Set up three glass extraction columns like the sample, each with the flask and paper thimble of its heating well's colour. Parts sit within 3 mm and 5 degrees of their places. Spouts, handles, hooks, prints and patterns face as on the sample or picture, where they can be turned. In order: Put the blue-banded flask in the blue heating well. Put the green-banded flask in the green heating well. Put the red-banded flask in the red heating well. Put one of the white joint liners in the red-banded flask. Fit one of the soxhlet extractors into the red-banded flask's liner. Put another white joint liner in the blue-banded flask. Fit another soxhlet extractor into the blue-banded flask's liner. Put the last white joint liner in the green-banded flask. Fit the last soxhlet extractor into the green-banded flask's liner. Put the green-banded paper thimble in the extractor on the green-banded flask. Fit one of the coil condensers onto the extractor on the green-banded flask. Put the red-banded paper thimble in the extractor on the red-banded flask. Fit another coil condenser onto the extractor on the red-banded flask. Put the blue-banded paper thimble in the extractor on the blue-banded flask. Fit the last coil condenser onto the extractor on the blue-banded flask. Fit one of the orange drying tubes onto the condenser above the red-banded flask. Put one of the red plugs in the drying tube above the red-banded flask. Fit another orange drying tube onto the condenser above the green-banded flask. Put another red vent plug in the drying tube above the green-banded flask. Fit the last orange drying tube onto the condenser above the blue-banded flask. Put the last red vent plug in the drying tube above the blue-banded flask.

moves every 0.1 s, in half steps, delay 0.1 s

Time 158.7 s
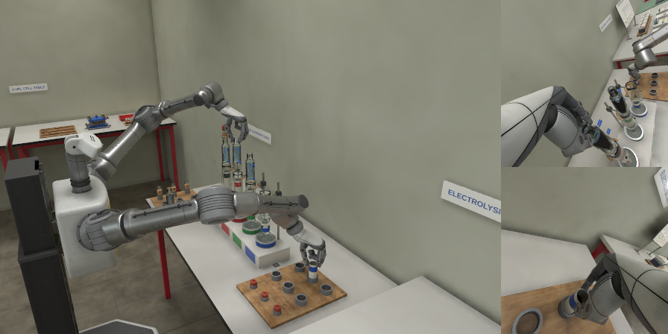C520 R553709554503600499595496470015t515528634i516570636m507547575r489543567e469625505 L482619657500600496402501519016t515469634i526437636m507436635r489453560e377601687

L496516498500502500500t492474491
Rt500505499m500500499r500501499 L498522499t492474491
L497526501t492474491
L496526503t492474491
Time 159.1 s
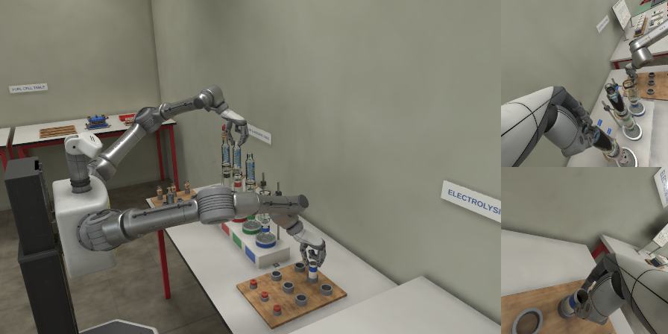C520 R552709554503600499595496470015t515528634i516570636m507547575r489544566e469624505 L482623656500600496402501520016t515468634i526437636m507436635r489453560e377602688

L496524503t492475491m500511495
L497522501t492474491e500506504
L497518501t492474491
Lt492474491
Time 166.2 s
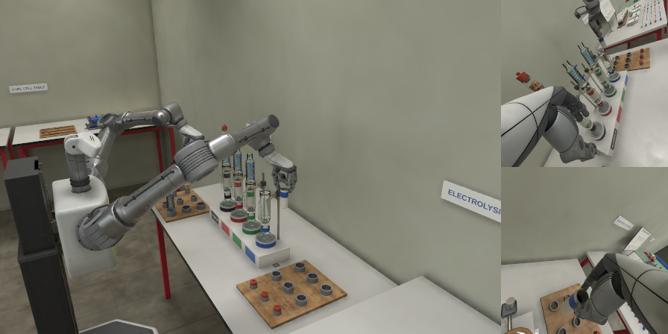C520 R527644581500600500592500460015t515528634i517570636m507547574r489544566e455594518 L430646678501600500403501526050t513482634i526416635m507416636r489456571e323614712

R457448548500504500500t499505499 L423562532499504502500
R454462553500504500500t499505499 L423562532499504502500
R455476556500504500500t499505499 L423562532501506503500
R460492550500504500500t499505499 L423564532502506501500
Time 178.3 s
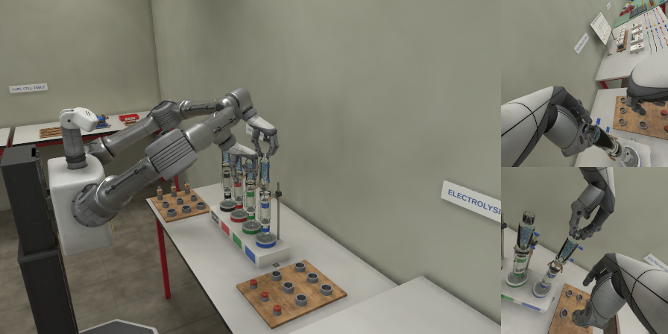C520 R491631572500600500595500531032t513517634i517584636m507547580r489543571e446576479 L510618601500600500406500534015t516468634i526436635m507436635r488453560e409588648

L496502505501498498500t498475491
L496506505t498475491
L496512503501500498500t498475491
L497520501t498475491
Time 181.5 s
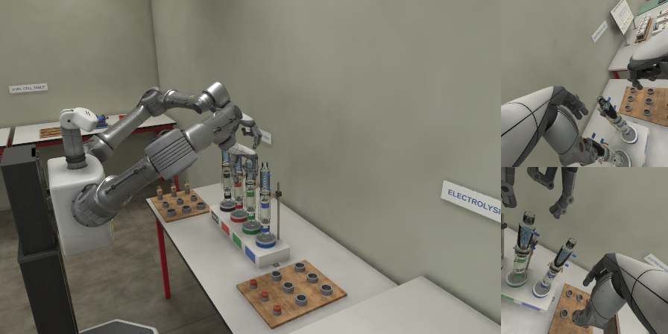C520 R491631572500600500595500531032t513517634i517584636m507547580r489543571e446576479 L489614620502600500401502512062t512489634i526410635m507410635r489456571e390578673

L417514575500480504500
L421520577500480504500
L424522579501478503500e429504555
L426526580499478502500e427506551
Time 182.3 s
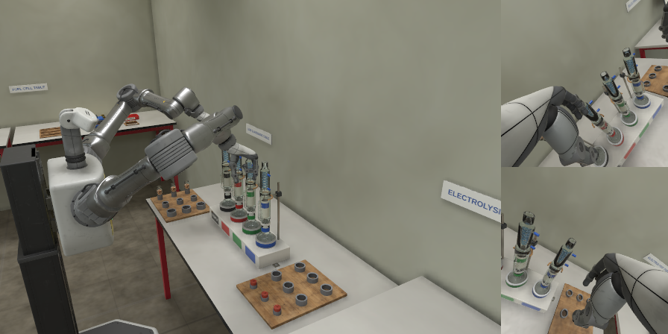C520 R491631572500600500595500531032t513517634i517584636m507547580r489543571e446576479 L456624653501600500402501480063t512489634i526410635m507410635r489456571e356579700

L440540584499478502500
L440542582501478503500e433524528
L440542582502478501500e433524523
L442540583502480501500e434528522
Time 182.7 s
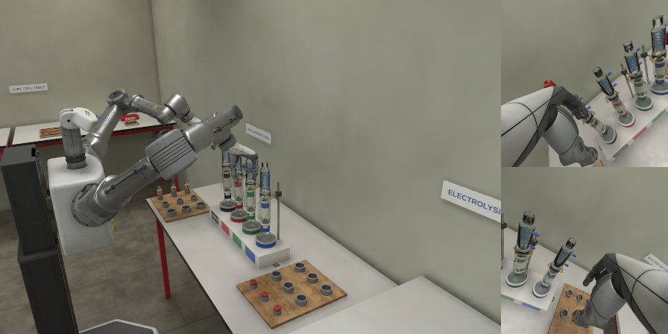C520 R491631572500600500595500531032t513517634i517584636m507547580r489543571e446576479 L443633672500600499407500464063t512489634i526410635m507410635r489456571e340585708

L446542585502480501500e438530519
L448544584500478500500e441530516
L450546585500478500500
L452548586502480501500
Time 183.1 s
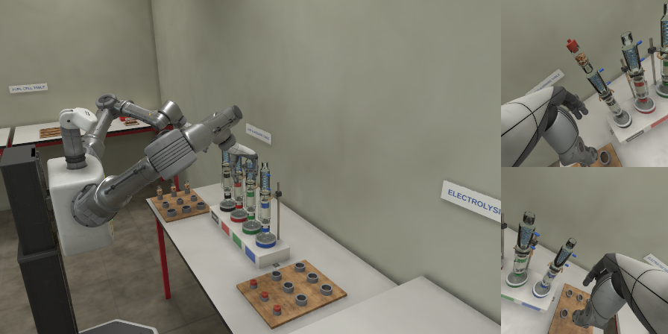C520 R491631572500600500595500531032t513517634i517584636m507547580r489543571e446576479 L431642690501600500414500450063t512489634i526410635m507410635r489456571e325591712

L455550585501480503500
L457550586499480502500
L458552586500480500500
L461554586503482499500
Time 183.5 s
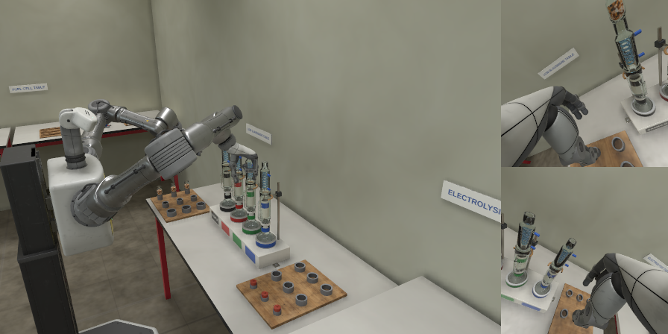C520 R491631572500600500595500531032t513517634i517584636m507547580r489543571e446576479 L422653709500600499422499437063t512489634i526410635m507410635r489456571e313598714

L464556585502482501500
L466556584500482500500e484514501
L469558583501482498500
L472560582503482499500
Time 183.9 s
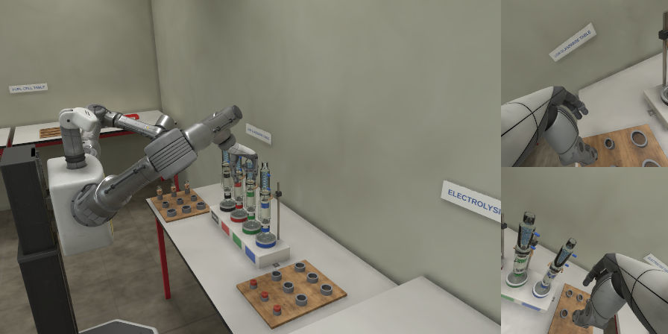C520 R491631573500600500595500531032t513517634i517584636m507547580r489543571e446576479 L413668731500600499433499426063t512489634i526410635m507410635r489456571e306603714

L472564582502482501500
L473566578502482501500
L475570575503482499500
L480576570501484498500
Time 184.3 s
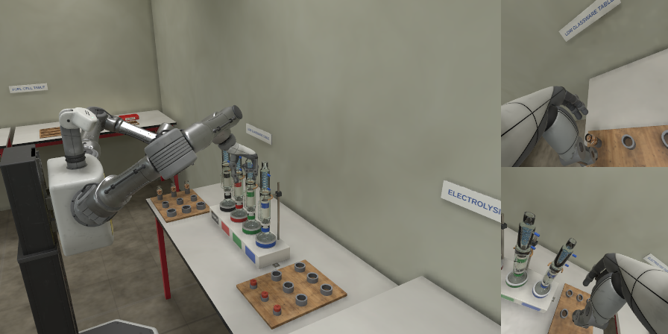C520 R491631573500600500595500531032t513517634i517584636m507547580r489543571e446576479 L408680747499600499442499418063t512489634i526410635m507410635r489456571e306607716

L483578558501484498500e528524511
L486576542503486499500e532524511
L493562523503490499500
L498542508
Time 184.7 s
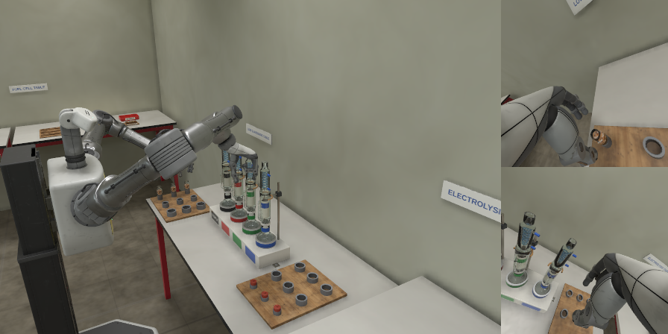C520 R491631573500600500595500531032t513517634i517584636m507547580r489543571e446576479 L404698760500600500452499412063t512489634i526410635m507410635r489456571e311612718

L499522502
hold
hold
hold
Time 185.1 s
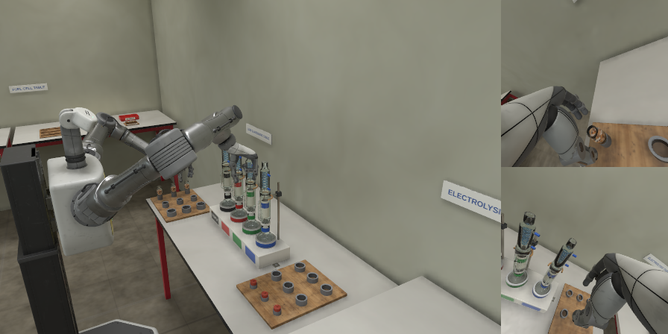C520 R491631573500600500595500531032t513517634i517584636m507547580r489543571e446576479 L403704762500600500454500411063t512489634i526410635m507410635r489456571e313615719

hold
L499498497
L500498496
L503498495
L503498495
hold
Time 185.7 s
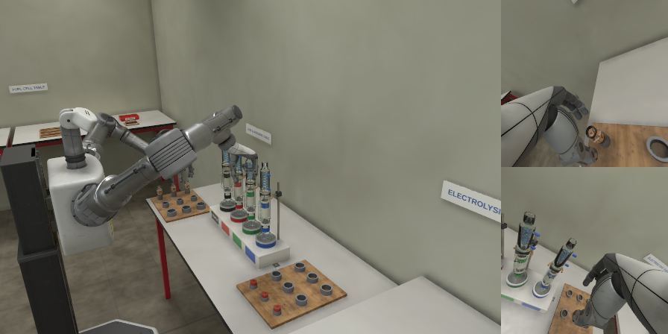C520 R491631573500600500595500531032t513517634i517584636m507547580r489543571e446576479 L404704761500600500454500411063t512489634i526410635m507410635r489456571e313615719

hold
L499500497t500498500i500501500
L499512497500498500500t501495500i500504500m500504500
L498524499t501492500i500508500m500507500
L498532499t502490500i500510500m500510500
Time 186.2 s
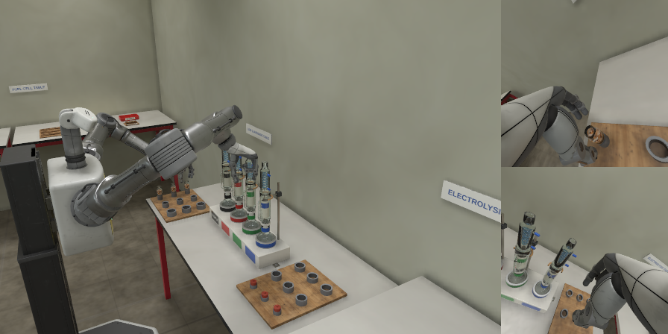C520 R491631573500600500595500531032t513517634i517584636m507547580r489543571e446576479 L404706761500600500455500411060t512487634i526411635m507411635r489456571e314615719

L499532497t502489500i500510500m500510500
L499526497t502490500i500510500m500511500
L499516497t501491500i500511500m500511500
Lt501492500i500511500m500511500
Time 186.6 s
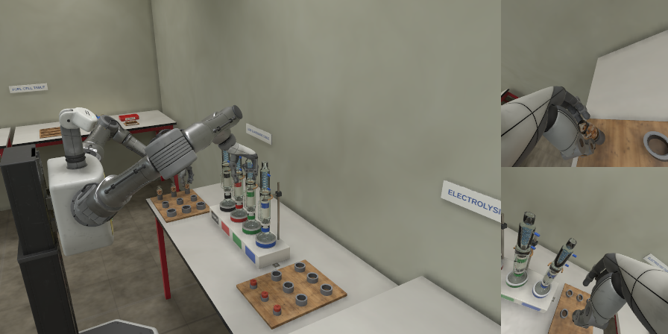C520 R491631573500600500595500531032t513517634i517584636m507547580r489543571e446576479 L404713761500600500455500411034t514474634i526424635m507424635r489456571e316619720

Lt501492500i500504500m500505500
L498498499t500499499m500501499
Lt501491497i499503498m500504497r500500498
Lt501485495i499507497m500508496r500500497
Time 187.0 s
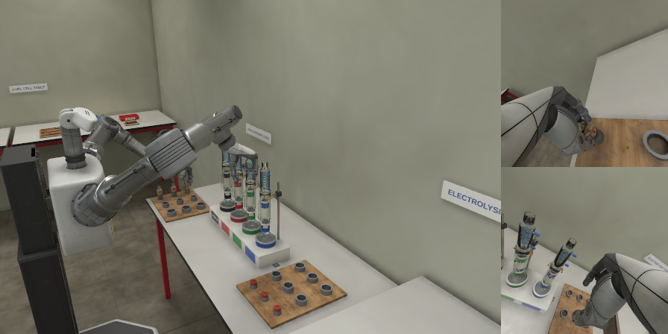C520 R491631573500600500595500531032t513517634i517584636m507547580r489543571e446576479 L404714761500600500455500411024t515471634i526431636m507430636r489456571e316619720

Lt501483495i499508498m500508497r500500497
Lt501483495i499508498m500509497r500500497
L499496497t501484496r500500497
Lt501484496r500500497
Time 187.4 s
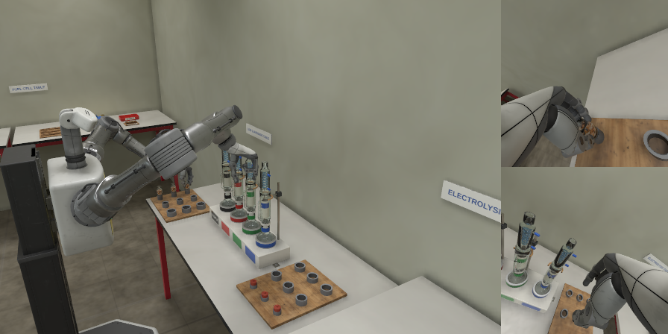C520 R491631573500600500595500531032t513517634i517584636m507547580r489543571e446576479 L404714761500600500455500411022t515469633i526431635m507431635r489456567e316619720

Lt501484496i498508498r500499497
Lt501483496r500499497
Lt501483496r500499497
R499502497 L499490497t501483495r500499497
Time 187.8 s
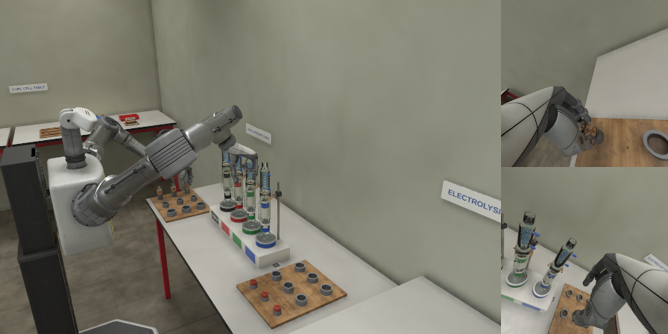C520 R491631573500600500595500531032t513517634i517584636m507547580r489543571e446576479 L404714761500600500455500411022t515469634i525431635m507431635r489455563e316619720

R498508495 L499480497t501483495
R500518491500502500500 L499466497t501483495r500499499
R501530485500504500500e503504499 L499452497t501484495r500499499
R502544481502506501500e502506496 L501436494t501484495
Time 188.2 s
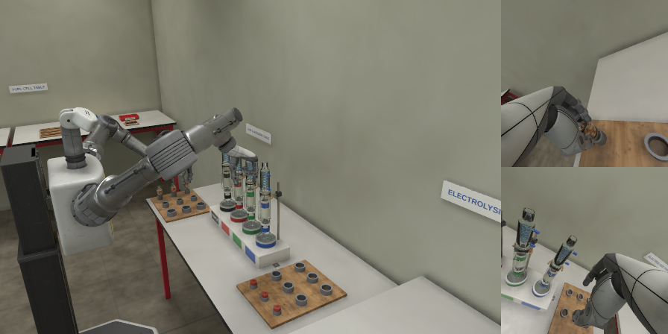C520 R491634572500600500596500530032t513517634i517584636m507547580r489543571e446577479 L404709761500600500455500411022t515469634i525431635m507430635r489454561e314618719

R504556478502508501500 L502422486t501484495
R503566475500510500500 L503414470t501484495
R504572473500510500500 L505408458t501484495e486464489
R502574472500510500500 L509406449t501484495
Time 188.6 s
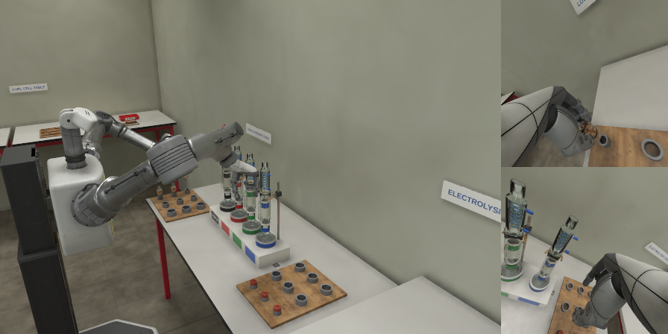C520 R492647567500600500597500523032t513517634i517584636m507547580r489543571e447579477 L404692757501600500455500411022t515469634i525431635m507431635r489454560e310612717

R503572470500512500500 L513408442t501484495
R504572473500512500500 L512410437t501484495
R504574473500510500500e514516507 L513412435t501484495
R504572473501510498500 L517414433t501484495
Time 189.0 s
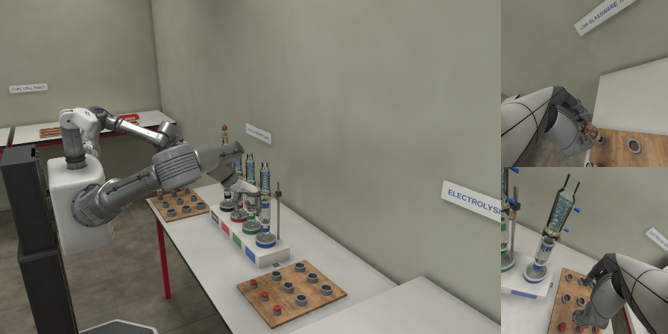C520 R494666561500600500599500514032t513517634i517584636m507547580r489543571e450585477 L407670743501600501455501411022t515469634i525431635m507431635r489454560e306604715

R503572475501510498500 L520416432t501484496
R503574475500510500500 L522418431t501484496
R504574473500510500500 L525420430t501484496
R504572473500510500500 L529420430t501483495e540466495
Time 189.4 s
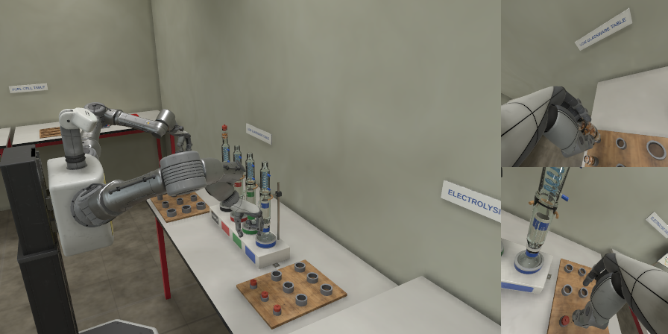C520 R495680556500600500600500508032t513517634i517584636m507547580r489543571e453589477 L411655730501600501455501411022t515469634i525431635m507431635r489454560e308601714

R504572473500510500500 L532420429t501483495
R504572473500510500500e524526520 L537424429t501483495
R504572473500512500500 L541428429t501483495
R503570475499512497500 L545430429t501483495
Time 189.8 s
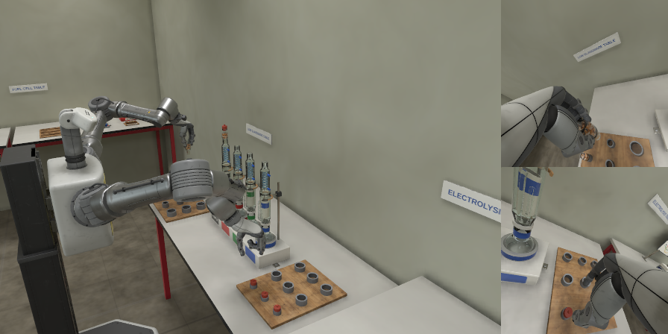C520 R496696551499600501600501500032t513518634i517584636m507547580r489543571e457595480 L419639715500600500455501411022t515469634i525431635m507431635r489454560e317594713

R502570477499510497500 L547432430t501483495
R502562483500506500500 L549432430t501483495
R500550491500504500500 L549434430t501483495e574456471
R497536496500504500500 L549436430t501483495e572456466
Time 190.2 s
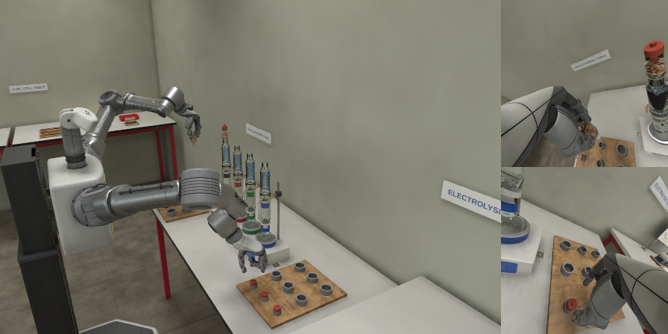C520 R497711547500600500600500493032t513518634i517584636m507547580r489543571e462602483 L430624700500600500455500411022t515469634i525431635m507431635r489454560e331585709

R497522496 L554438430t501483495e576460461
R498510499 L558442430t501483495e578464458
L562446432500502500500t501483495e580466454
L565452434t501483495e582470449
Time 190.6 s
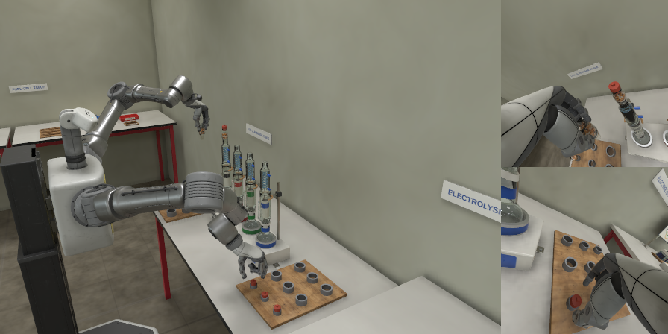C520 R497716546500600500600500492032t513518634i517584636m507547580r489543571e464606485 L442611685500600500455500411022t515469634i525431635m507431635r489454560e347576701

R498498499 L571460436t501483495e585476443
L577468437t501484495
L580474439t501484495
L583484442t501484496m499509497
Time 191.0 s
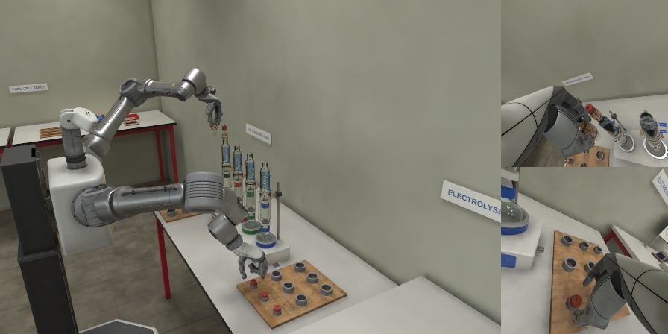C520 R497716546500600500600500492032t513518634i517584636m507547580r489543571e464606485 L459603671499600500454500411022t515469634i525431635m507431635r489454560e365570689

L587494444t501484496
L579506451t501484496e576510434
L565522462t501483495e561514447
L543530476t501483495
